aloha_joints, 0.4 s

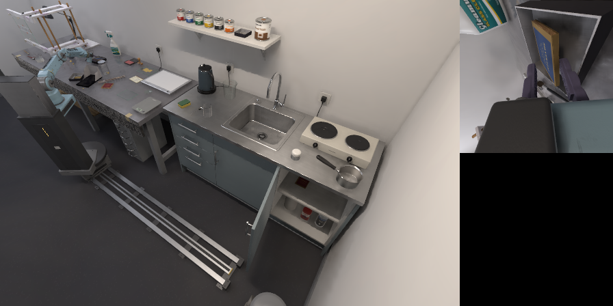R joints -7 78 -22 36 -29 24 138, 921 -55 398, 74 -35 -57, -52 24 -82, 33. Torso joints 554. Base. Camera -1776 -1546 1558, 69 -1 -72, -3 -100 -1
[-0.118, 1.357, -0.376, 0.630, -0.512, 0.426, 2.416, 0.47, 0.554, 0.000, 0.000, 0.000]

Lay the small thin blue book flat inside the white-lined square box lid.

[-0.140, 1.322, -0.398, 0.707, -0.509, 0.385, 2.454, 0.46, 0.554, 0.000, 0.000, 0.000]
